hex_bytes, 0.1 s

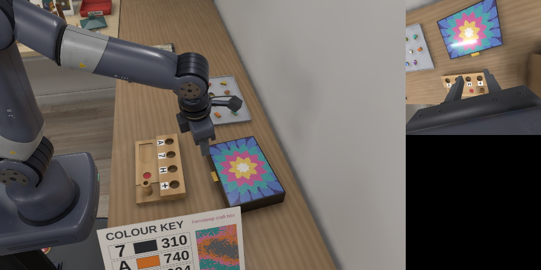R -15 556 535, 7 98 17, 29 14 -95, 48. Base. Camera 758, -2 70 71, 100 2 0

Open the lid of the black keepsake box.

7F28209017BE885801912800800800
